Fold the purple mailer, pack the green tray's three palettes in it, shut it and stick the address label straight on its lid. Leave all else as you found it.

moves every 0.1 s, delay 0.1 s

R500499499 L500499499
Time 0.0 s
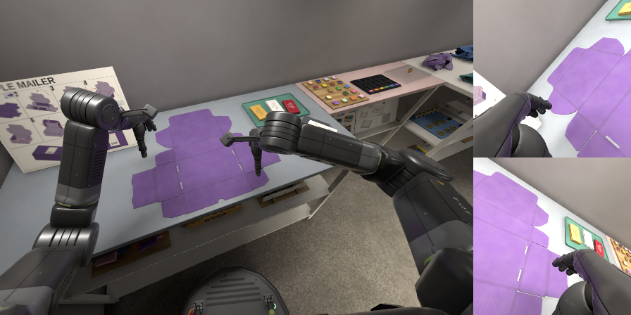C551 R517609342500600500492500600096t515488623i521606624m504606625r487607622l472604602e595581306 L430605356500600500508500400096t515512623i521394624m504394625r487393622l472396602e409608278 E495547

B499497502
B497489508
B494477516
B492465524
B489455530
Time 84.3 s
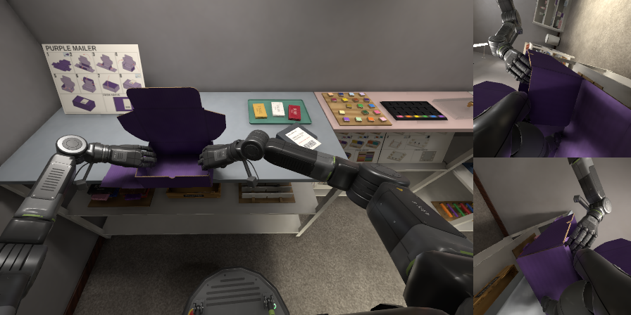C551 R479634352476588541404484477011t515536623i520561625m504561624r487558621l473560609e583592306 L420636357527580553404517524000t516456623i521444626m504445625r488446621l471446610e390603266 E495547

Rt501511497i500494499
Rt501512496i500495499
Rt501514495i500494499m500499500
Rt502516494i500494498m500498500
Rt502518493i500493497r501499500
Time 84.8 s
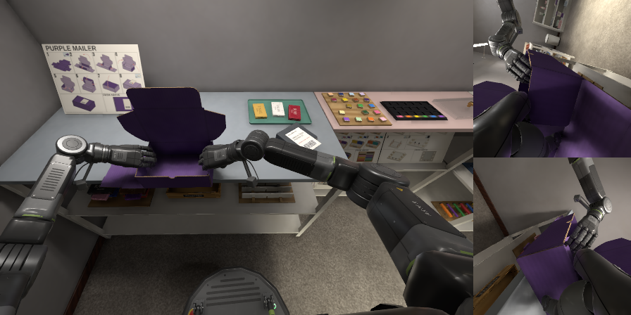C551 R479634351476588541404485477007t515537623i521558624m504558624r487557621l473559609e582592306 L419636357527580553404517524000t516456623i521444626m504445625r488446621l471446610e390603266 E495547

Rt502519492m500498499
Rt502521491i500493497
R499500500502499501500t502522491i500492497m501498499r500499500
R498501499504499502500t503523490i500491497m501497499l500499500
R498503499506499502500l500498500
R498503498506499502500t502523490m500497499r500498499
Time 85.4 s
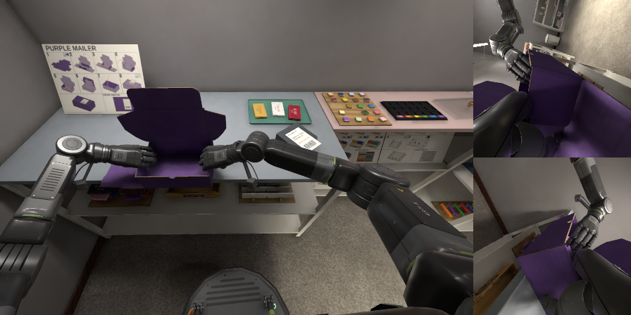C551 R479635351476586545404485477005t516538623i522558624m505557623r488556621l473559609e583593306 L419636357527580553404517524000t516456623i521444626m504445625r488446621l471446610e390603266 E495547

R499503498506499502500
R499504498506499502500
R499504499505499502500
hold
hold
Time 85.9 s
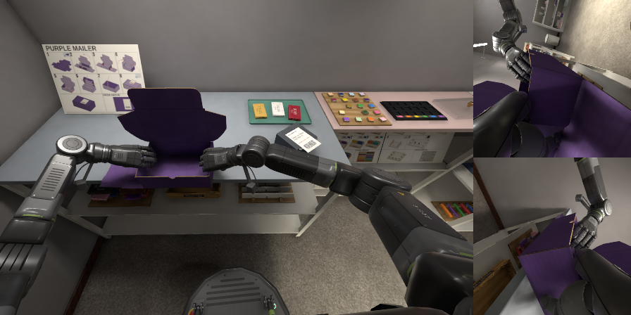C551 R479635352475583550404485477005t517537623i522557624m504556623r488555621l473557609e584595304 L420636357527580553404517524000t516456623i521444626m504445625r488446621l471446610e390603266 E495547

R499506499
R499507499
R499509499
R499510499
R499511499t500523491
hold
Rt502523490i499490497r500499500
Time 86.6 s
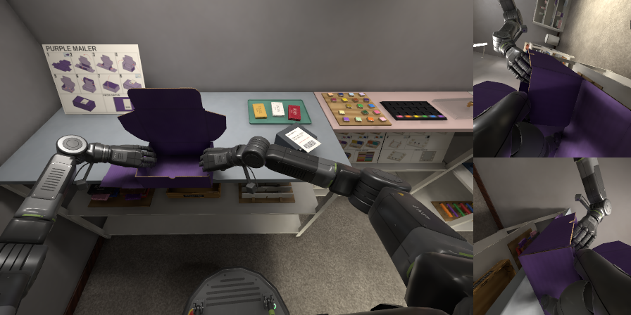C551 R479635352475583550404485477005t516537623i522557624m504556623r488555620l473557609e584595305 L419636358527580553404517523000t516456623i521444626m504445625r488446621l471446610e390603266 E495547

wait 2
R499512499503497501500
R499514499504497501500t502522491i499491497
R499516499
R500517499504498501500
hold
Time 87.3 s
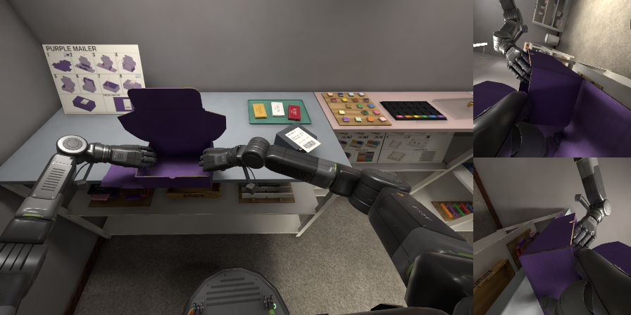C551 R479635352474582551404484477005t517537623i521556624m504556623r488555621l473557609e584595304 L419636358527580553404517523000t516456623i521444626m504445625r488446621l471446610e390603267 E495547

Rt501521492i499493497
hold
hold
R499501502500500500500
hold
hold
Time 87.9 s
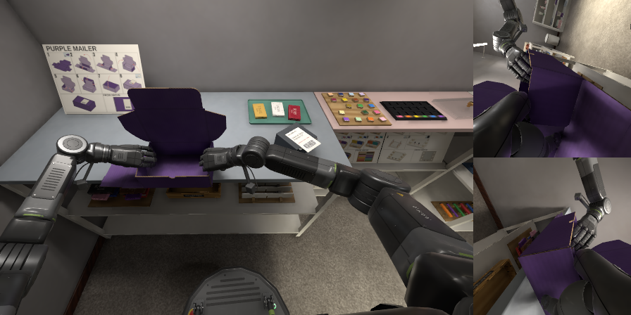C551 R479635352476584549403485479005t516537623i521557624m504557624r488556621l473557609e584595304 L420636357527580553404517524000t516456623i521444626m504445625r488446621l471446610e390603266 E495547

hold
hold
R499500501500500500500
hold
hold
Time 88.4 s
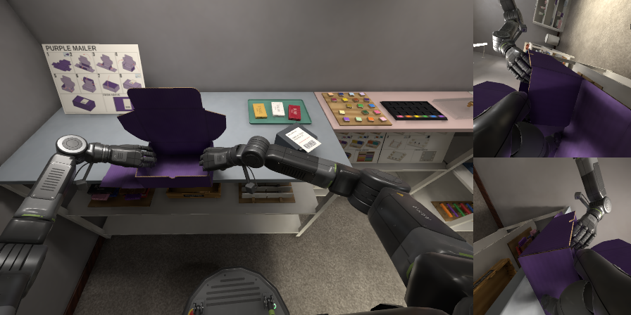C551 R479635352477584549403485480005t516537623i521557624m504557624r488556621l473558609e584595304 L420636357527580553404517523000t516456623i521444626m504445625r488446621l471446610e390603266 E495547

hold
R499500501500500500500
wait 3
Rt501517493r500498499
Rt500508498i500496499m500499500r500499500
Rt500499500i500501500m500501500r500501500
Rl500501500
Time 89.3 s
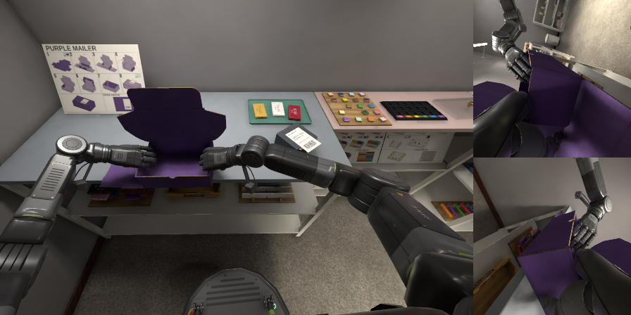C551 R479635352477584549403486480006t516537624i521558625m504557624r488556621l473558609e584595304 L419636357527580553404517523000t516456623i521444626m504445625r488446621l471446610e390603266 E495547

Rt500499500i500502500m500502500r500502500l500502500
R500501501
Rl500502500
Rt500501499
hold
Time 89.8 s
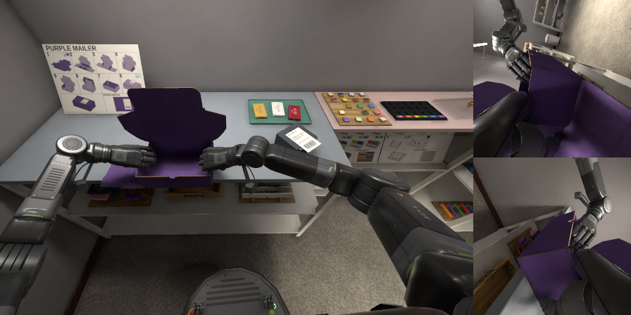C551 R479634352477584550403485479011t516534624i521561625m504560624r488558621l473560609e584595304 L420636357527580553404517523000t516456623i521444626m504445625r488446621l471446610e390603266 E495547

Rm500500499
Ri500498499
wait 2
Rt499499500i500502500m500503502r500503500l500502500
Rt499500500i500501500r500500501l499500500
R501501500t499504499i500498500m500501501r500499500l500499500
Rt500509498i500495499m500498499
Rt501510498i500494499
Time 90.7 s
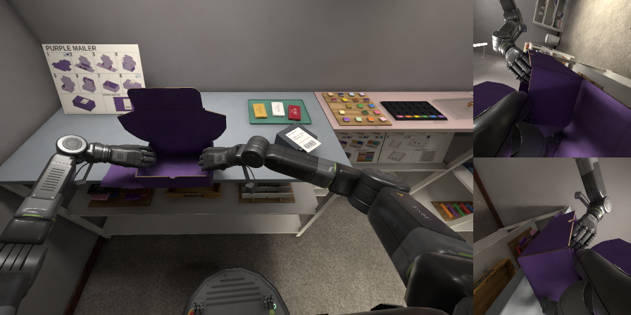C551 R479635352477584550403485479012t515535623i521562625m504562625r487559622l473560609e584595304 L420636357527580553404517524000t516456623i521444626m504445625r488446621l471446610e390603266 E495547

Rt501507498r500498499
Rt500504499i500497499l500499500
Rt500501500i500499500m500500501r500499500
Rt500499500i500501500m500501501
R499507500
